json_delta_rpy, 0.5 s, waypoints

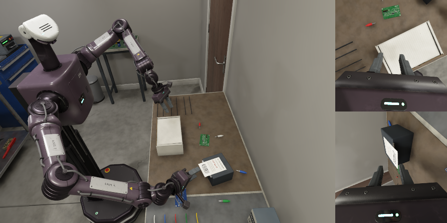R 664 -321 114, 72 60 -35, -36 -10 -93, 39. L 554 64 189, 37 -21 -91, -50 -87 -1, 39. Base. Camera 605 -809 929, -5 75 -66, 100 -1 -9

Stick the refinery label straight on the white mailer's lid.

{"right": {"position": {"x": 33.5, "y": 26.5, "z": -21.9}, "rotation": {"roll": 0.1, "pitch": 0.0, "yaw": 0.5}}, "left": {"position": {"x": 0.5, "y": 1.0, "z": 0.0}, "rotation": {"roll": -0.2, "pitch": 0.1, "yaw": 0.0}, "grip": 0.29}, "base": {"forward": 0.2, "left": -0.2, "turn_left": 0.0}}
